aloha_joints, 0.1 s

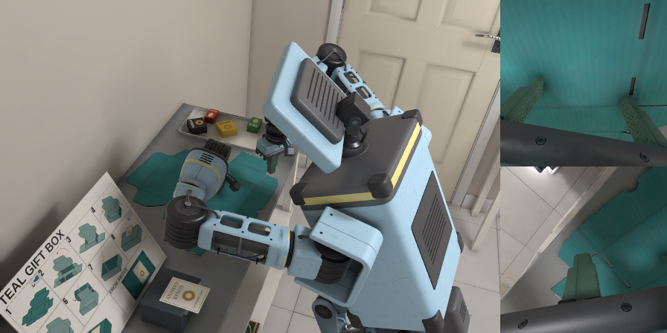R joints 143 36 -99 128 -76 82 -64, 376 -116 945, 4 1 -100, 43 90 2, 0. L joints 127 22 -98 101 83 -78 63, 521 39 876, 20 -7 -98, 31 95 0, 100. Torso joints 350. Base. Camera -81 1048 1975, 32 -70 -63, -89 -45 5
[2.216, 0.377, -1.704, 1.765, 1.457, -1.357, 1.094, 0.91, 2.503, 0.625, -1.736, 2.241, -1.318, 1.426, -1.121, 0.00, 0.350, 0.000, 0.000, 0.000]

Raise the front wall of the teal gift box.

[2.190, 0.376, -1.723, 1.754, 1.443, -1.338, 1.089, 0.91, 2.478, 0.537, -1.758, 2.278, -1.314, 1.375, -0.915, 0.00, 0.350, 0.000, 0.000, 0.000]
